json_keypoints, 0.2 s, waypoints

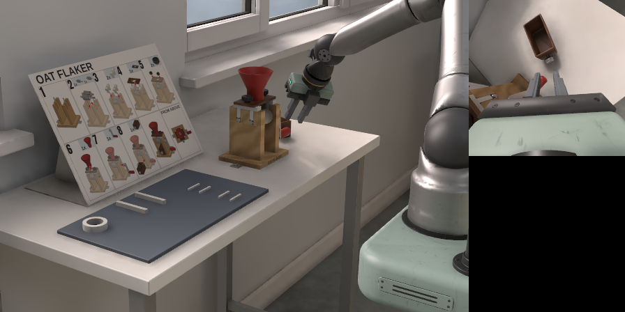R 570 -371 78, 48 -15 -86, -66 -71 -25, 25. Camera -352 1343 647, 51 -79 -33, -84 -55 1
{"arm": {"points": [511.9, -352.8, 181.8, 584.9, -354.8, 84.0, 555.0, -386.8, 72.7]}}

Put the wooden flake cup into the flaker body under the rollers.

{"arm": {"points": [511.5, -354.9, 178.3, 582.7, -359.8, 79.2, 560.0, -398.7, 75.1]}}
